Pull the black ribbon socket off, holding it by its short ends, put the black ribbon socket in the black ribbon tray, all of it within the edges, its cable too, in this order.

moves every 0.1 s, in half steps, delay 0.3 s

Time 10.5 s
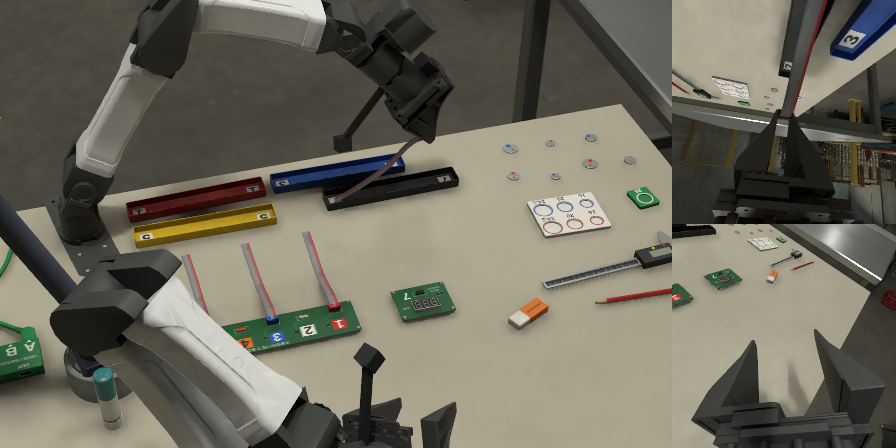C541 R522756461564541565575447460075 L538765602568572516471506595016

L509546505
L503538505
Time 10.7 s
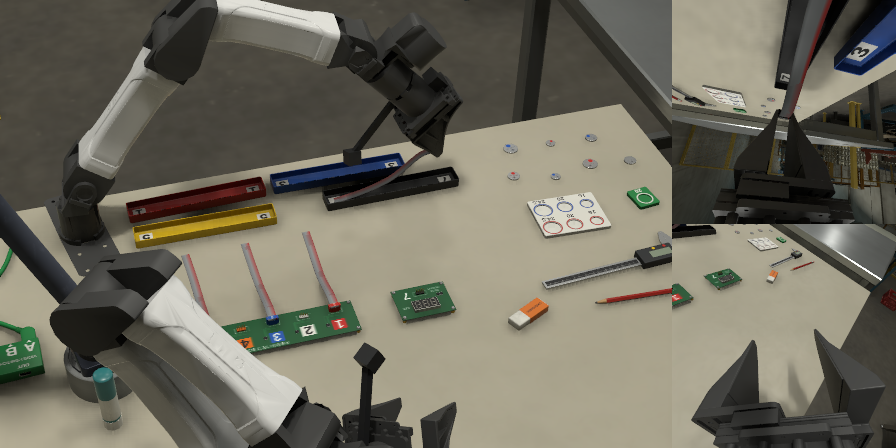C541 R522756461564541565575447460075 L540772603567572516470506595016

L499528504500500503500
hold
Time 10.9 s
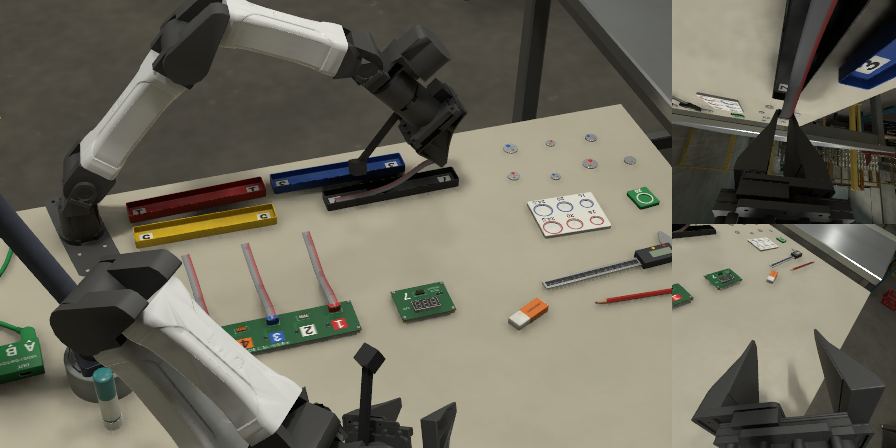C541 R522756461564541565575447460075 L542776604568572516471506595016

hold
hold
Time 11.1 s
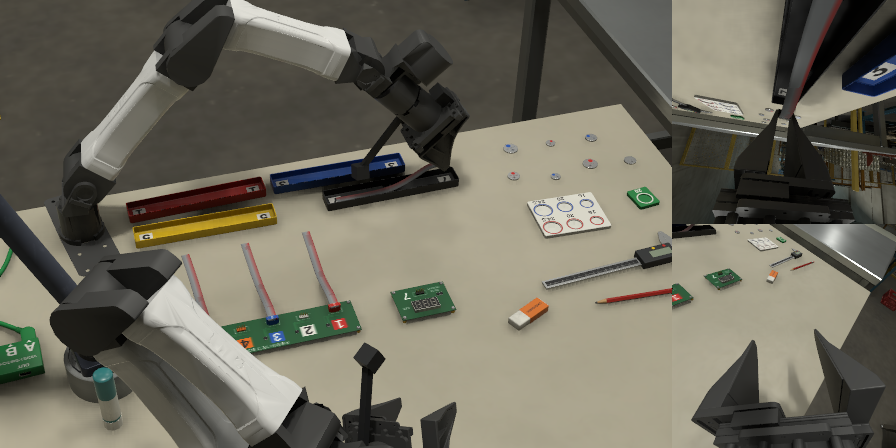C541 R522756461564541565575447460075 L543777604568571516471506596016

L501520499500500503500
L507522495503502503500
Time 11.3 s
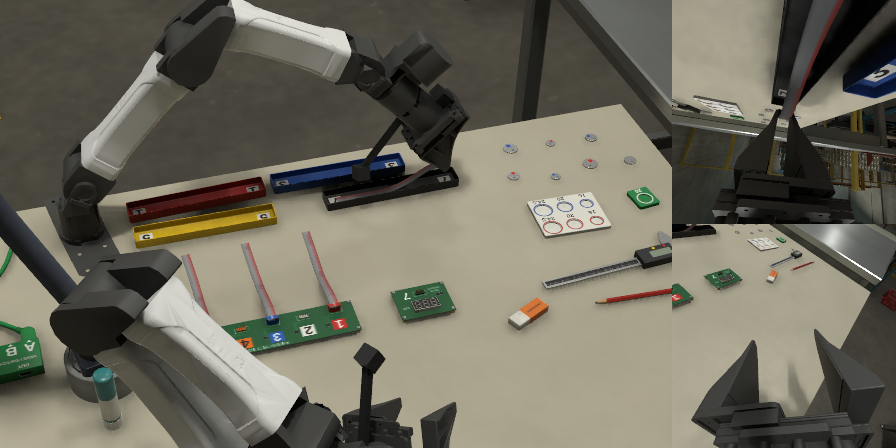C541 R522756461564541565575447460075 L543777604568571516471506595016

L504532498
L500538497502500504500
L500536494
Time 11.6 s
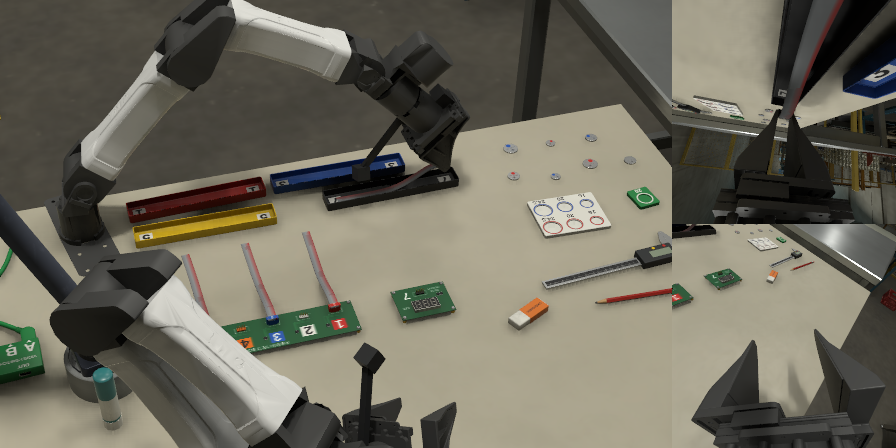C541 R522756461564541565575447460075 L543778603568571516471506596016

L500532494
L498528496
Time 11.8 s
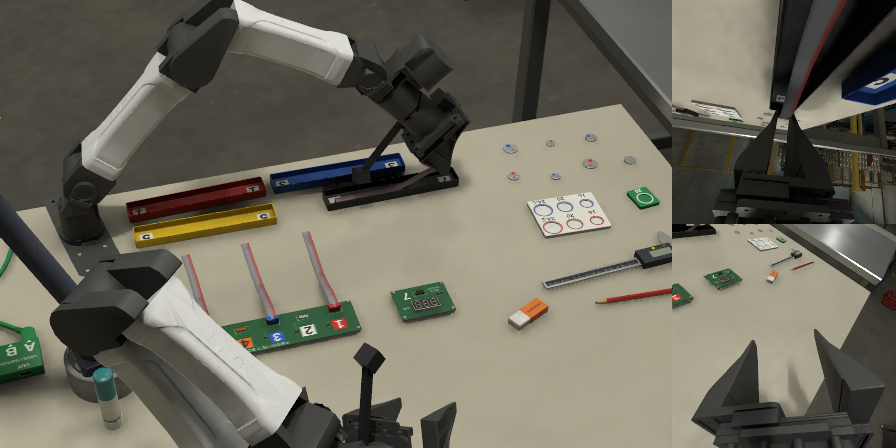C541 R522756461564541565575447460075 L543780604567572516471505596016

L497528497
hold
